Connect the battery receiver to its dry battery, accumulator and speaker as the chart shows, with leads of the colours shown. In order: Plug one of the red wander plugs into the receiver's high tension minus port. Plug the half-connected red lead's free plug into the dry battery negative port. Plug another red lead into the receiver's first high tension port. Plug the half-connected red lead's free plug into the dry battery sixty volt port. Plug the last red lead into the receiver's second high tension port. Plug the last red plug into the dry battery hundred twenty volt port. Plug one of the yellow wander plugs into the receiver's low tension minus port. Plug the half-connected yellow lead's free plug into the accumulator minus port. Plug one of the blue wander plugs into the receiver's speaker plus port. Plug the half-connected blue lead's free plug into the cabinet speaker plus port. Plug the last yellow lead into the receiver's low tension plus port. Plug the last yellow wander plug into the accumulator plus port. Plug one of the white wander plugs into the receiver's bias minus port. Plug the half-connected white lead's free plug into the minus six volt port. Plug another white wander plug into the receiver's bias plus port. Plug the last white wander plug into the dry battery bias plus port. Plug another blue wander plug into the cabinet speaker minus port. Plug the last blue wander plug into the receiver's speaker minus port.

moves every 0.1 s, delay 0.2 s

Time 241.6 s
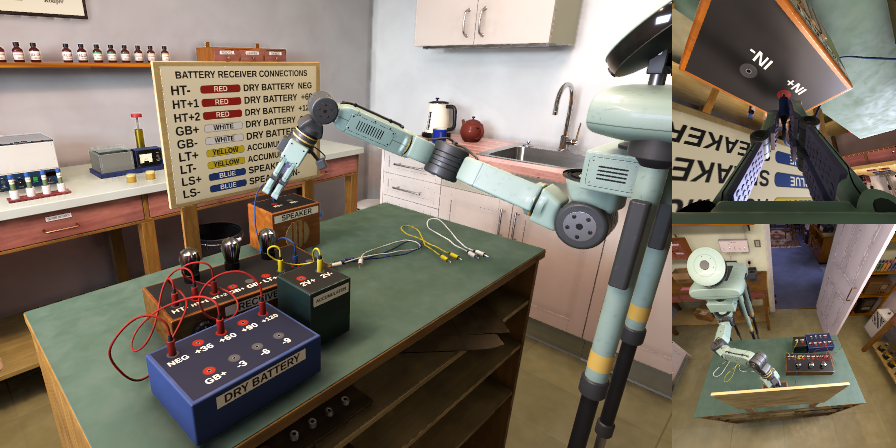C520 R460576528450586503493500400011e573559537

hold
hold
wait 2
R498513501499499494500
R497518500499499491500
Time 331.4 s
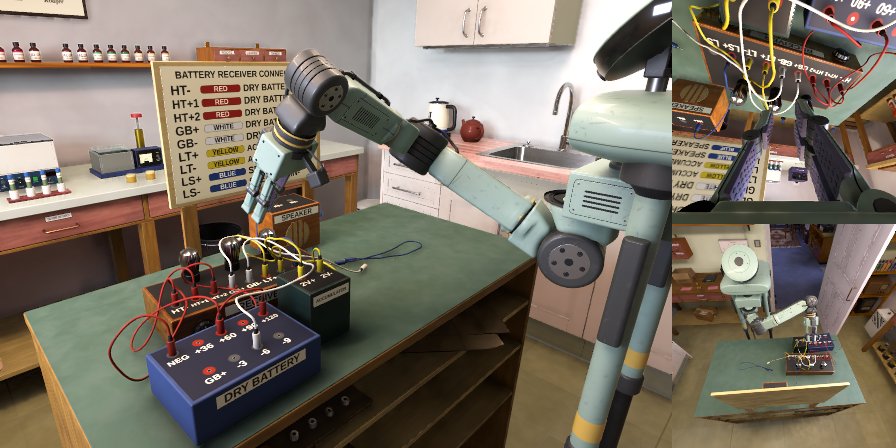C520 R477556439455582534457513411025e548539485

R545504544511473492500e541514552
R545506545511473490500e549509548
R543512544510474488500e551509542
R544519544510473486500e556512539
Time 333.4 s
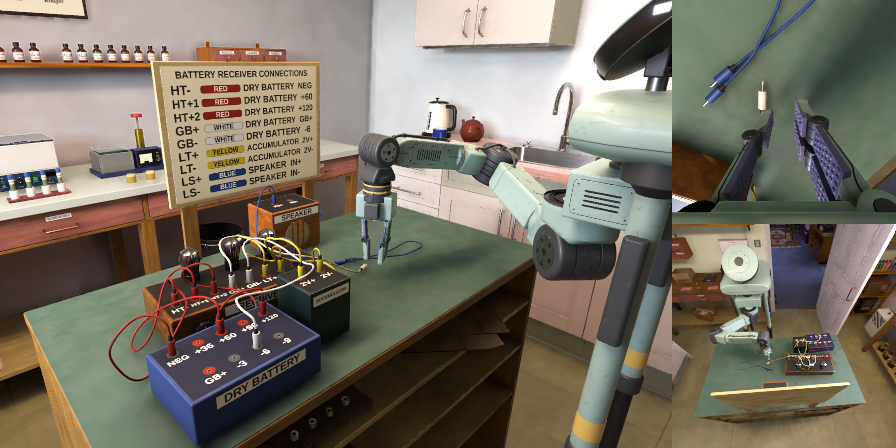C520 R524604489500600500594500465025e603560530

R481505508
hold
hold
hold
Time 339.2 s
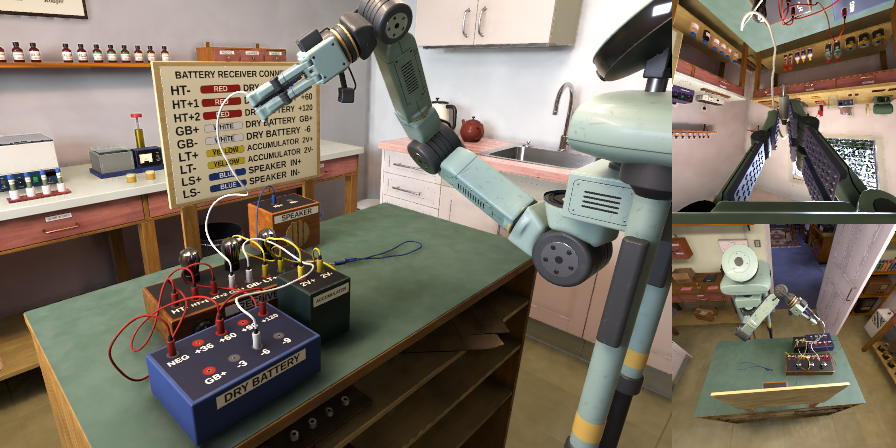C520 R469516425419556482523503403010e551544494

R485543458499510495500
R485546459499511495500
R485546459499511495500
R486544460499511496500e482504463
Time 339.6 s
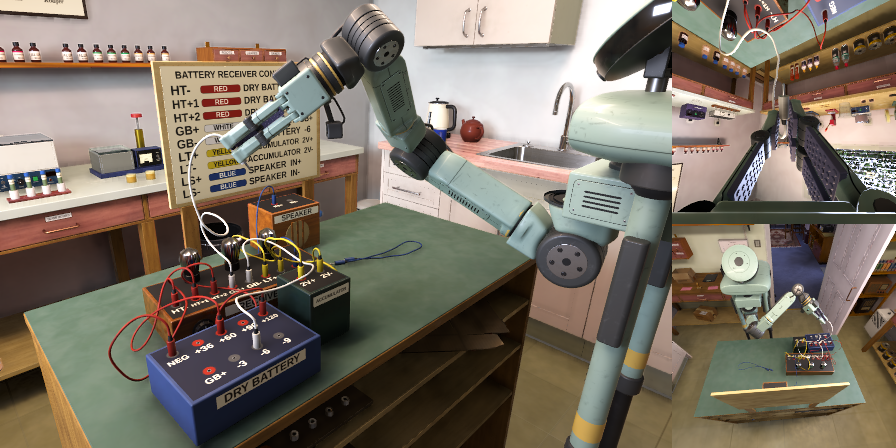C520 R463532408421561493509501400010e541544479

R485545460499511497500e483506460
R485545459500511497500e483511456
R486547461500511497500e484514455
R488550467499511498500e487517461
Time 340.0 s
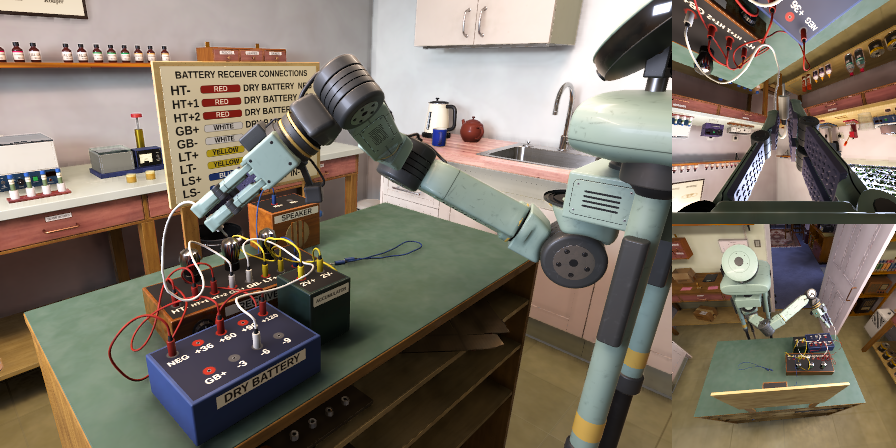C520 R457552390425566506492500400010e534547461

R491551477499510499506e489520470
R495550489500507499500e491522485
R499545497500504499500e493521497
R501536500e495517503
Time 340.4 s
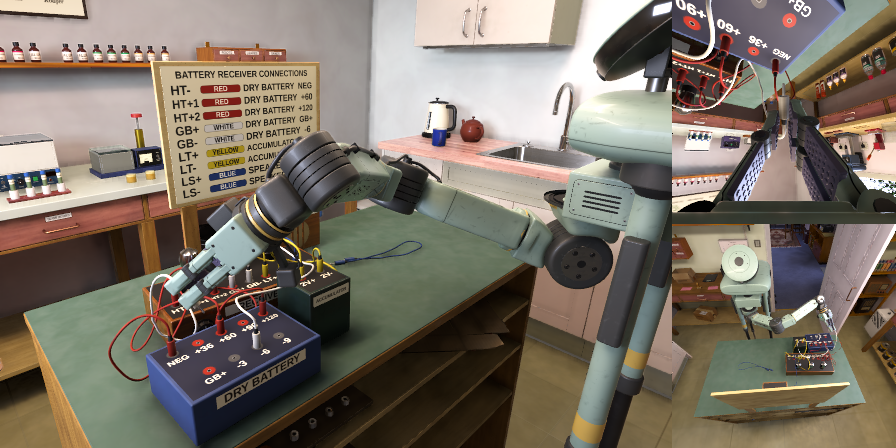C520 R452574377429568518476500403010e529556448

R500526500e497513504
R500513500e499506503
hold
hold
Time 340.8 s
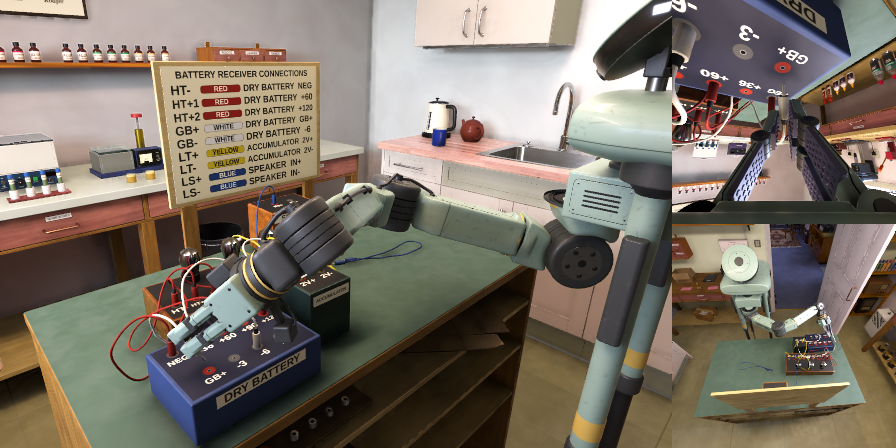C520 R452588377430568519473500404010e527561449

R500500500
hold
R501500500501500504500
R503500500504501512500
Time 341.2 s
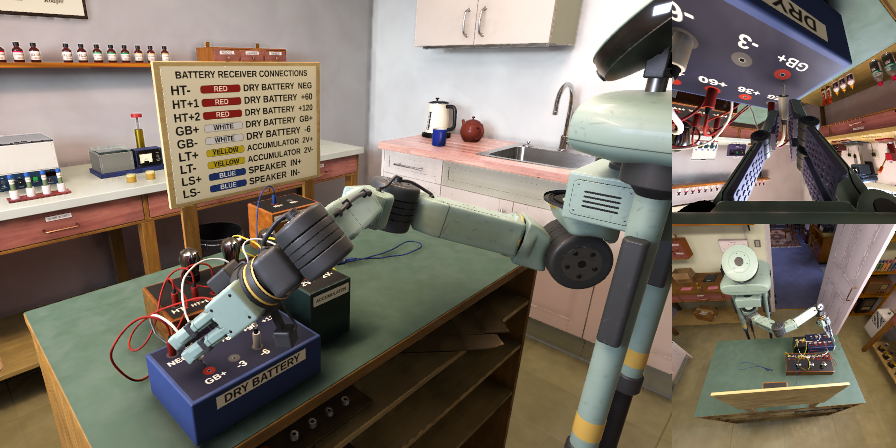C520 R452588377429568520473500404010e527561449

R505501500505501518500
R506502499505500519500
R505503499504500514500
R503504499
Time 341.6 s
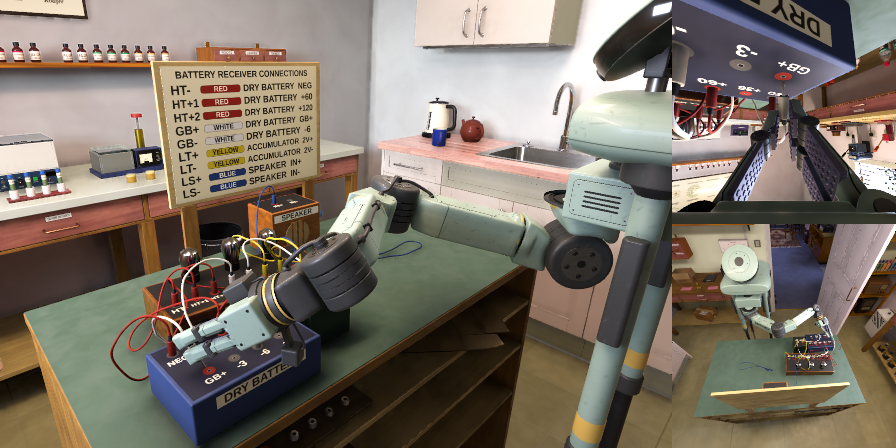C520 R454589377416549523473500404010e527562451

R502504499501500501500
R503504499
R503505499
R502506499
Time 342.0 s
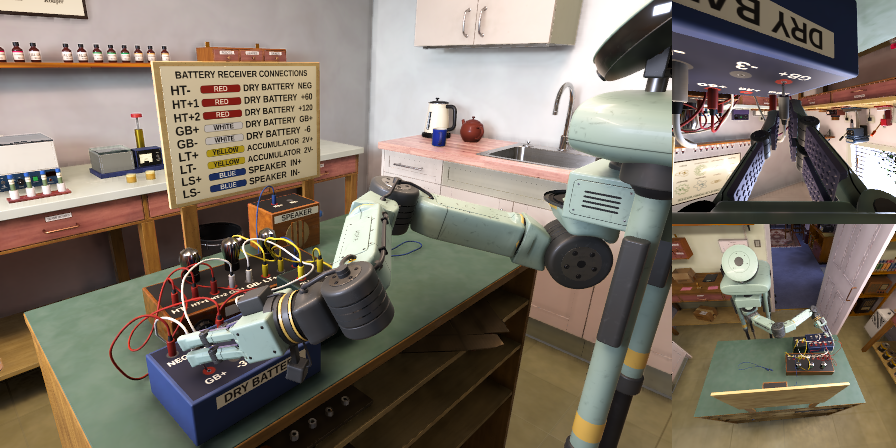C520 R455589377413543525473500404010e527562450

R501506499
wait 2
R502506498
R503506498e500499499
R504506498e500499499
R503506498e500500499
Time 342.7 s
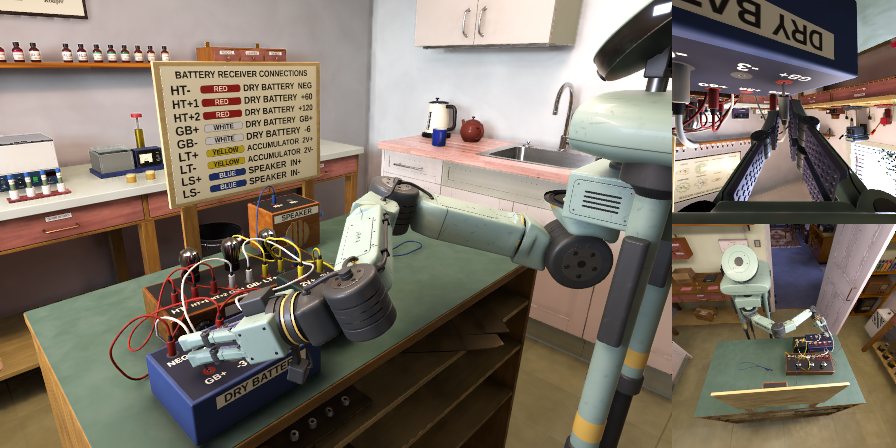C520 R455589377413542525473500404011e527562450

hold
hold
R498507500
R495507500
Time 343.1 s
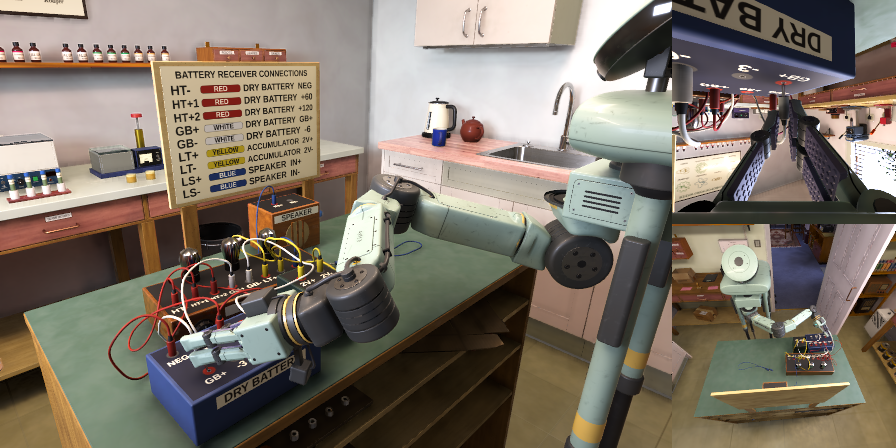C520 R456589377413542525473500404010e527561450

hold
R500505499
R502504499
hold
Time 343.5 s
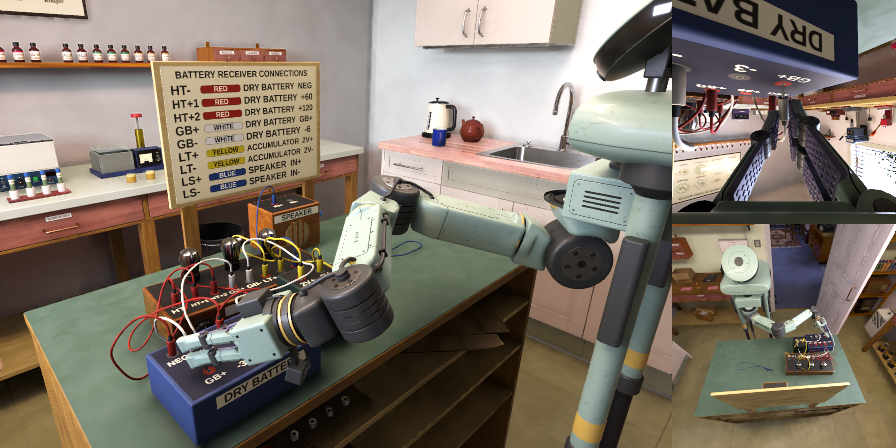C520 R454590377413543525473500404010e527562450

hold
R503503499
R505502499499500498500
R505499499498500493500
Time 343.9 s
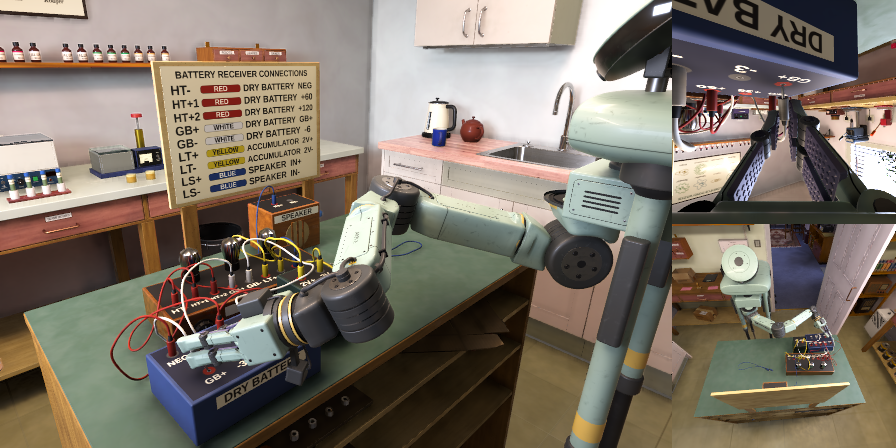C520 R455590377413543525473500404010e527562450

R504498499497500488500
R504499499496500483500
R503500500495500480500
R502500500494500480500e500499497
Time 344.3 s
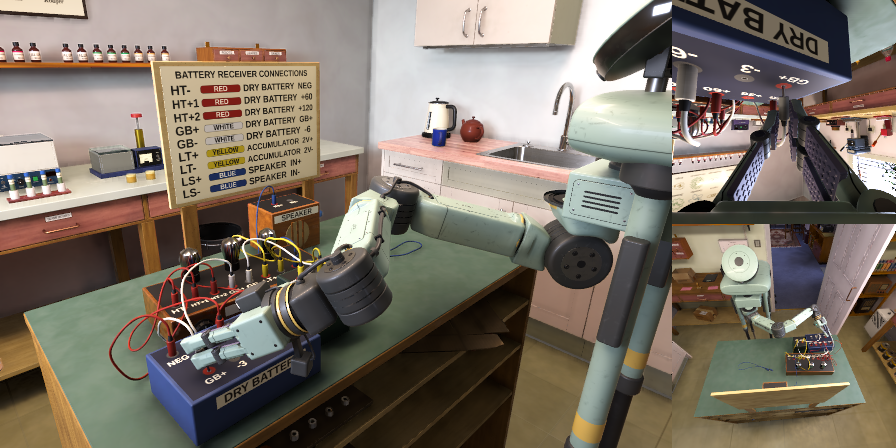C520 R456590376421557523473500404011e527562450

R500501501494500480500
R499501501494500479500
R499502501495500479490
R499505501497499487500
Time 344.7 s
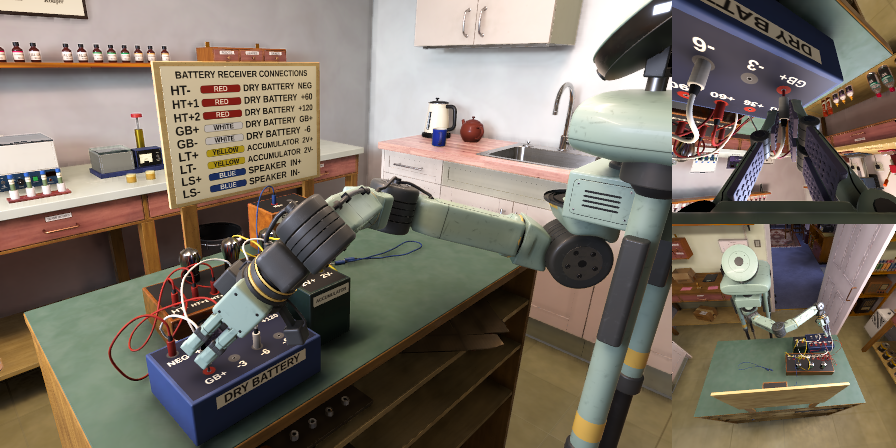C520 R456589377442580516472500404011e527562447

R499509501499500495500
R500509500500500498500
hold
hold
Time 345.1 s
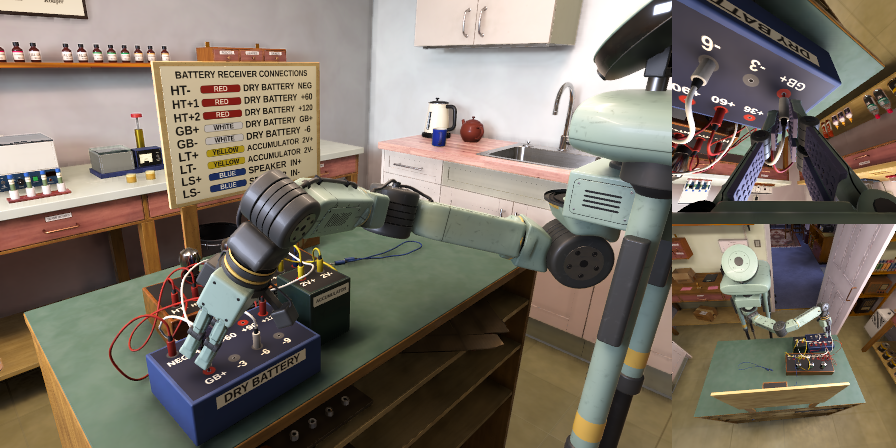C520 R456590377451586514473500404010e526563445

R500511501500500498500
R499514501500500497500
R499517501
R499518501500500497500
hold
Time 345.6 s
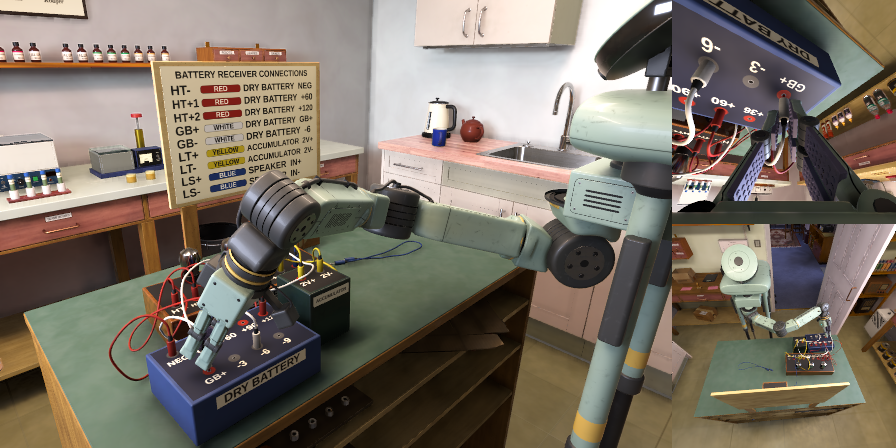C520 R456591377452587513473499404010e526564445

R498516501
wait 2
R499517501502500501500
R500518500502500503500e500504507
R499515501501500502500
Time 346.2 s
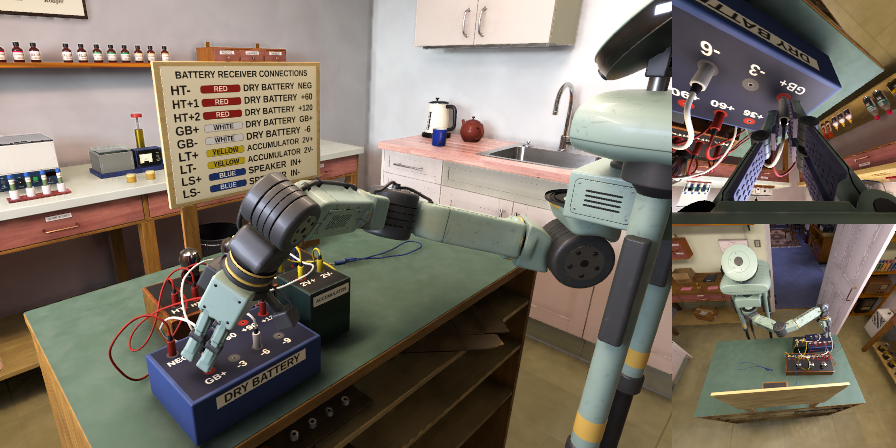C520 R456592377451586514473500404010e526565446

R498513501501500499500
hold
hold
R498509501501500499500
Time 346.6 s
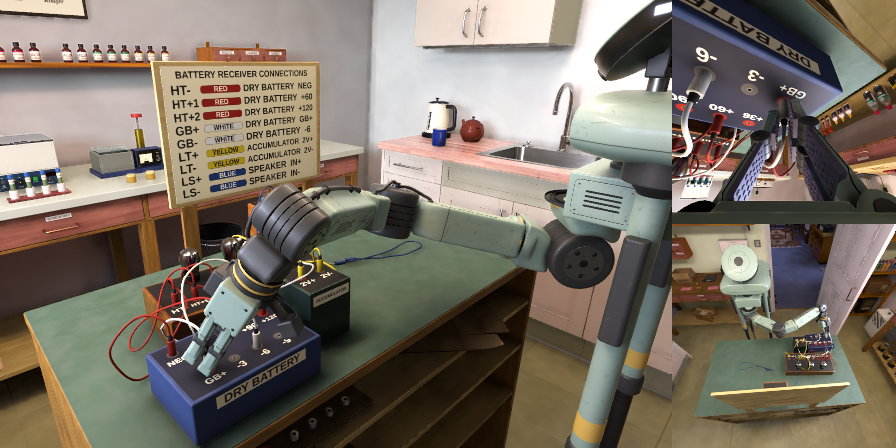C520 R457593376448584514473499404010e526564447

R499505501501500500504
R499502501501500501500
R499499501
hold
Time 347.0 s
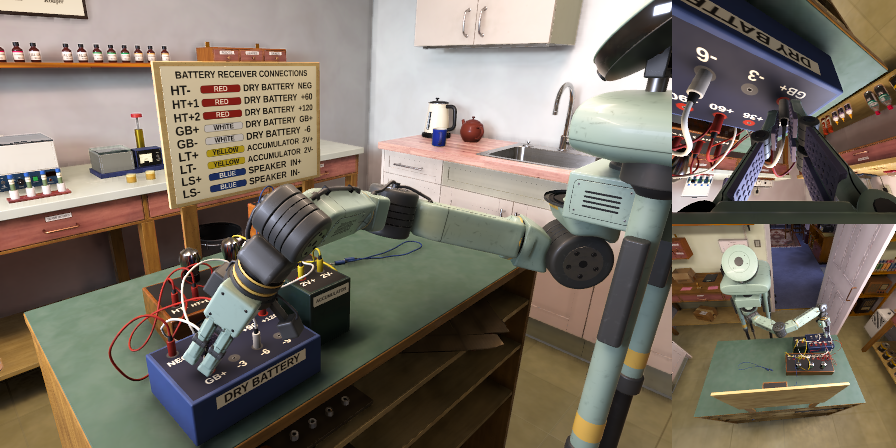C520 R457593376447584515473500404010e526564447

hold
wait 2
R499499501500500501510
R499499501500500501508
hold
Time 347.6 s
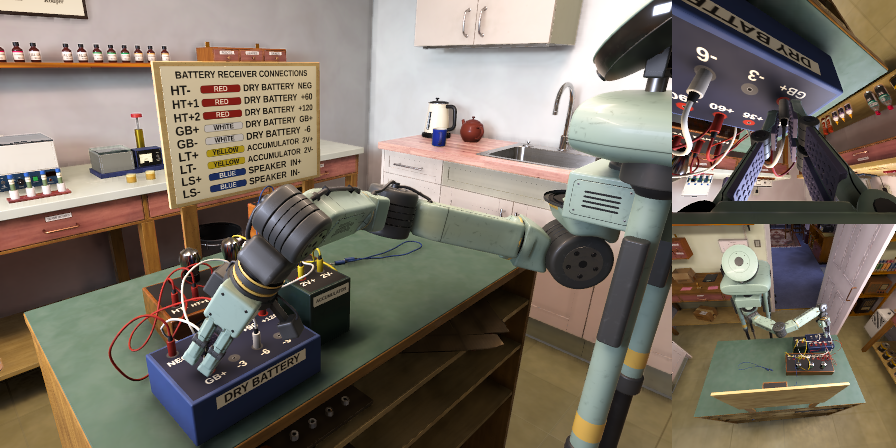C520 R457592377447584515473500404012e526564447

hold
hold
hold
R507491498
R516481495
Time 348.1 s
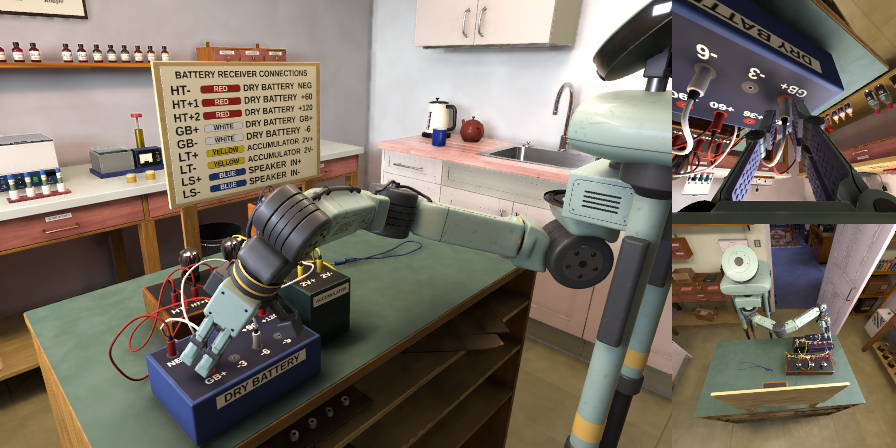C520 R457592377447583515473500404018e526564447

R524472493
R529465492501499499500e506478496
R528457495506492497500
R524454503510483494500
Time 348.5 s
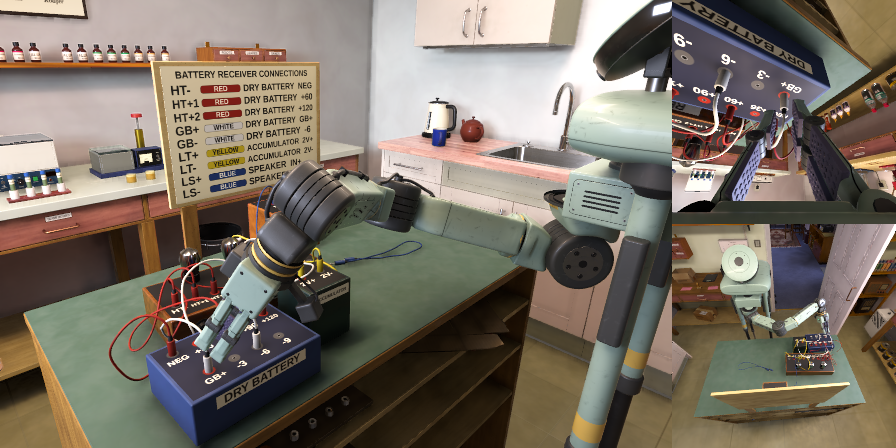C520 R466581374447583515474500404018e528557446

R519462520513475491500
R513475538515472490500
R512481549516469489500e510488541
R512484551515469489500e512490543
